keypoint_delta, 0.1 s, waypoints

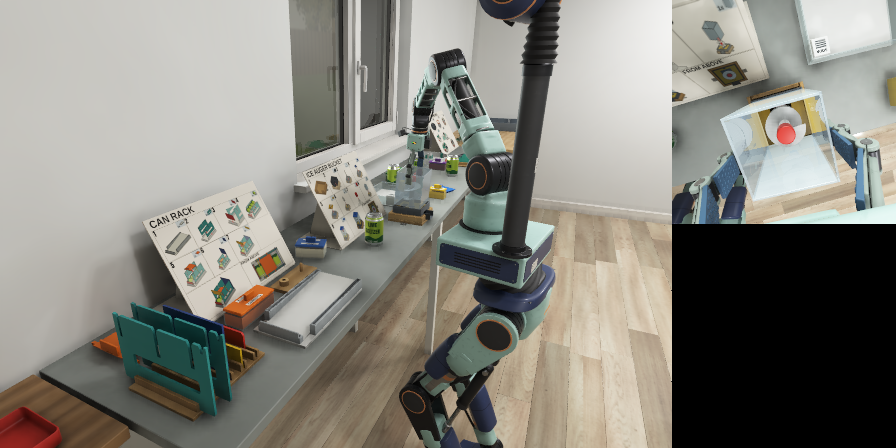R 309 442 1690, -4 100 9, 49 -6 87, 110. Base. Camera 620, -1 35 94, 100 2 0

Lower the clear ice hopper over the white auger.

R500502497508499508496499492
